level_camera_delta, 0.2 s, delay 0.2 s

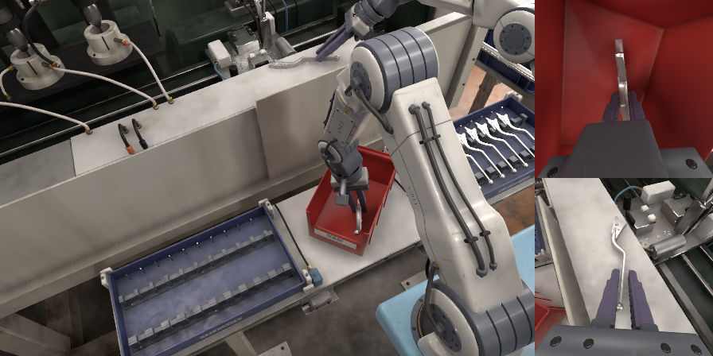R 74 580 821, -70 71 6, 9 0 100, 14. L 143 814 494, 25 97 -6, 95 -26 -16, 13. Camera 846, -9 80 60, 99 11 0

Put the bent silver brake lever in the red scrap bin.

R499503500500500500486 L501504500500501499517
